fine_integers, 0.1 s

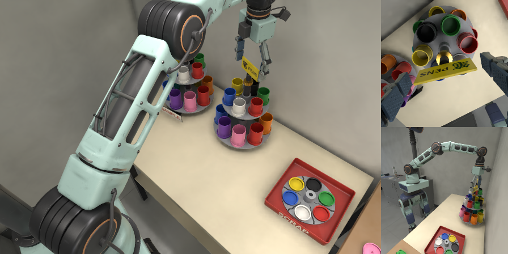R 652 226 334, -1 0 -100, -15 -99 0, 114. Base. Camera 114 -249 905, 33 53 -78, 81 -58 -6
65190,22551,33376,31301,-2323,-84,11371,0,0,0

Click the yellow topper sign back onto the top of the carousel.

65190,22551,33876,31298,-2323,-94,11368,-15,-18,0
